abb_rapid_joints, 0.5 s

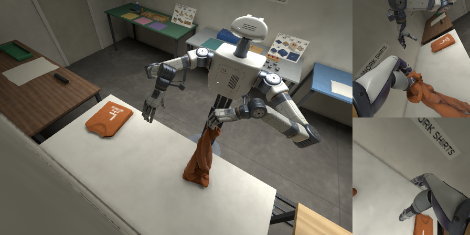R joints 72 43 -47 106 -126 100 -134, 588 -214 538, 0 0 -100, 100 0 0, 96, tips 15 -12 123, 21 106 124, 4 106 125, -13 107 122, -28 104 102. L joints 72 50 -55 124 82 -60 7, 475 59 539, 19 -25 -95, -41 86 -31, 0, tips 14 -43 122, 22 -56 126, 3 -57 126, -12 -49 121, -27 -52 109. Torso joints 924. Base. Camera 1016 132 1183, -56 -30 -77, -54 84 7
T_ROB_R: MoveAbsJ [72.4,42.6,-46.6,106.5,-125.8,99.7,-134.4], vmax, fine, tool0;
T_ROB_R: g_MoveTo 96.0;
T_ROB_R: Set_thumb [14.9,-12.0,123.1];
T_ROB_R: Set_index [21.1,105.6,124.2];
T_ROB_R: Set_middle [3.9,106.3,125.3];
T_ROB_R: Set_ring [-12.6,106.7,121.6];
T_ROB_R: Set_little [-28.2,104.3,102.2];
T_ROB_L: MoveAbsJ [72.0,49.8,-55.1,124.0,82.2,-59.6,6.7], vmax, fine, tool0;
T_ROB_L: g_MoveTo 0.0;
T_ROB_L: Set_thumb [14.2,-43.0,122.1];
T_ROB_L: Set_index [22.1,-56.5,125.9];
T_ROB_L: Set_middle [3.0,-57.2,125.6];
T_ROB_L: Set_ring [-12.4,-49.5,121.2];
T_ROB_L: Set_little [-27.1,-51.6,108.7];
Set_torso [924.0];
Set_base [0.0,0.0,0.0];

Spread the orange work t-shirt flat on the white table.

T_ROB_R: MoveAbsJ [72.4,42.6,-46.5,106.5,-125.8,99.7,-134.3], vmax, fine, tool0;
T_ROB_L: MoveAbsJ [79.3,49.1,-48.2,116.1,85.7,-56.7,11.5], vmax, fine, tool0;
T_ROB_L: Set_thumb [19.5,-74.7,104.1];
T_ROB_L: Set_index [19.3,-33.6,114.9];
T_ROB_L: Set_middle [5.0,-44.3,119.7];
T_ROB_L: Set_ring [-12.4,-49.4,121.2];
T_ROB_L: Set_little [-27.2,-51.6,108.7];
